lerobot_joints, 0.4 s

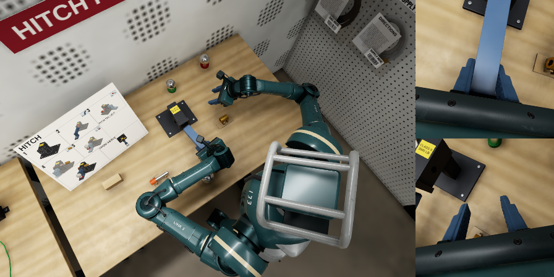R joints 39 52 -31 122 -124 82 23, 494 -218 141, 57 26 -78, 42 -91 0, 49. L joints 79 13 -92 122 -137 98 96, 393 -26 96, 58 -8 -81, -16 -99 -1, 32. Torso joints 403. Base. Camera 174 214 1179, 20 -25 -95, -76 -65 1
{"right_j1.pos": 39.0, "right_j2.pos": 52.0, "right_j3.pos": -30.5, "right_j4.pos": 122.5, "right_j5.pos": -124.3, "right_j6.pos": 81.7, "right_j7.pos": 23.0, "right_grip.pos": 45, "left_j1.pos": 78.6, "left_j2.pos": 13.4, "left_j3.pos": -91.7, "left_j4.pos": 122.4, "left_j5.pos": -137.3, "left_j6.pos": 98.0, "left_j7.pos": 96.4, "left_grip.pos": 29, "t1.pos": 403.5, "forward.pos": 0.0, "left.pos": 0.0, "turn_left.pos": 0.0}

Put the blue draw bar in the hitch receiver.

{"right_j1.pos": 38.8, "right_j2.pos": 52.1, "right_j3.pos": -30.5, "right_j4.pos": 122.7, "right_j5.pos": -124.3, "right_j6.pos": 81.6, "right_j7.pos": 23.1, "right_grip.pos": 45, "left_j1.pos": 79.2, "left_j2.pos": 13.9, "left_j3.pos": -90.7, "left_j4.pos": 120.4, "left_j5.pos": -136.9, "left_j6.pos": 95.8, "left_j7.pos": 93.8, "left_grip.pos": 19, "t1.pos": 404.1, "forward.pos": 0.0, "left.pos": 0.1, "turn_left.pos": 0.0}
